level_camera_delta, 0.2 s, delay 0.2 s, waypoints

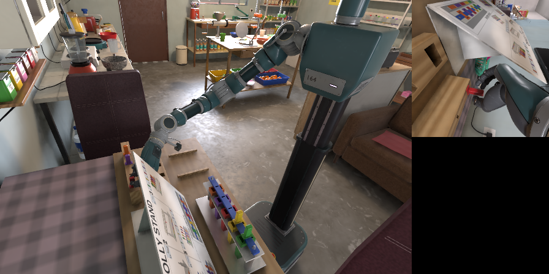R -214 559 516, -71 60 -37, 41 -7 -91, 24, tips 15 28 124, 23 66 125, 6 66 125, -10 40 66, -21 39 59. Camera 673, 3 58 82, 100 -6 0

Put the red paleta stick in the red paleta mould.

R500500500500500499491t501506500i499496499m499495498r500500501l501500500
